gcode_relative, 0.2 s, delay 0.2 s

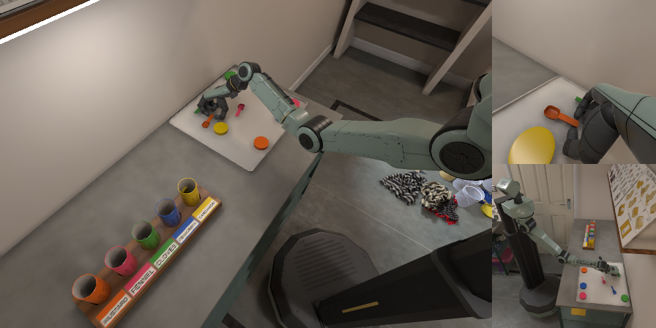R 705 389 2, -21 20 -96, 67 74 0, 11, tips 22 35 129, 23 78 130, 8 53 90, -13 48 80. Base. Camera -76 526 822, 52 -20 -83, -31 -95 4

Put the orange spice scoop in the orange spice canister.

G91 G1 X0.0 Y0.0 Z0.0 A0.0 B0.0 C0.0 S3.4
M100 (index) 1.2 -3.4 0.1
